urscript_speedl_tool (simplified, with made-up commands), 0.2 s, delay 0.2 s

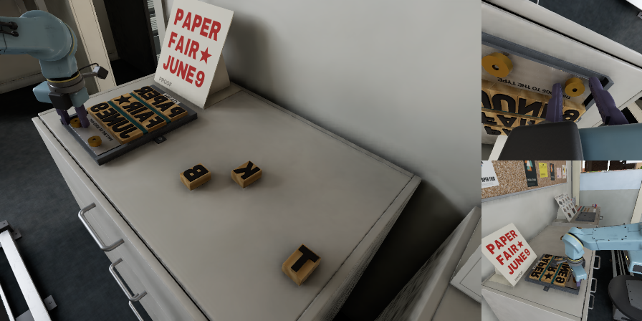R -364 403 572, 0 100 0, -98 0 21, 38. Base. Camera 434, 2 67 74, 100 -2 0

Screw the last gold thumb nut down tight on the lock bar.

speedl(in_tool([-0.038, 0.009, 0.002, -0.02, 0.00, -2.18]), a=5)
rq_move(120)
set_base([0.000, 0.000, 0.00])
